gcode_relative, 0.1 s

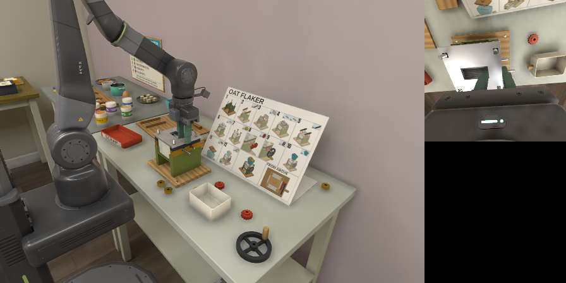R 388 -100 1009, 1 0 -100, -1 -100 0, 30. Base. Camera -84 -776 1431, 59 66 -47, 76 -66 2

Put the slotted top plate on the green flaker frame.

G91 G1 X0.0 Y0.0 Z0.0 A0.0 B0.0 C0.0 S44.5
